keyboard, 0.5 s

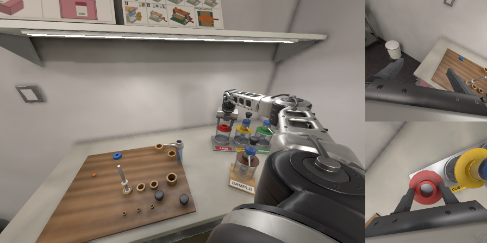R 258 386 649, 6 98 21, 96 0 -29, 62. L -470 201 2, -49 54 68, 81 -1 59, 110. Base. Head -48 29. Camera 1369, 0 48 88, 100 0 0

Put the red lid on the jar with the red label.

R> a7 r26 s5 e1
